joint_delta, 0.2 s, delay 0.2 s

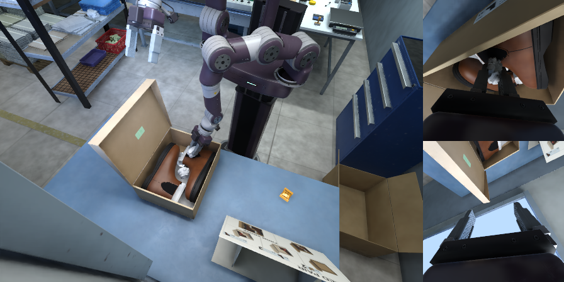R joints 1 1 -2 118 20 29 -16, 484 -163 1379, 58 15 -80, -5 99 16, 86. L joints -37 75 5 107 10 -34 2, 410 -47 893, 42 -19 -89, 43 90 1, 26. Torso joints 905. Base. Camera 832 322 1727, -50 -32 -80, -58 82 4

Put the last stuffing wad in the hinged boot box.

R500500500500501500499500 L499525503476498492504539 B500500500
